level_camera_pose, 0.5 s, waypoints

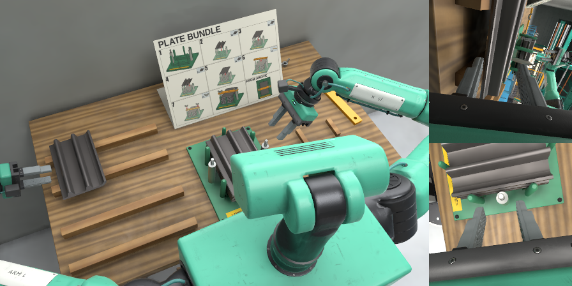R 206 920 668, -45 87 -19, -39 0 92, 41. L -462 1037 574, 87 31 38, 28 -95 12, 46. Base. Camera 1100, 2 83 56, 100 -3 0
R551730417455587481461500592041 L384759394587531538528405512046 B500500500

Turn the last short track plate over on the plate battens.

L385762394587531538528405513046
